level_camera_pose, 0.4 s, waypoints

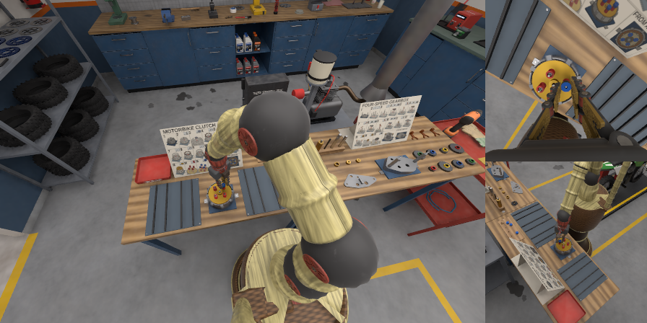R -99 807 406, 0 100 0, 67 0 75, 21. Base. Camera 925, 0 83 56, 100 0 0
R475702352500600500567500575021 B500500500

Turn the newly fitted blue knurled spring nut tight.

R475702351500600500567500574036
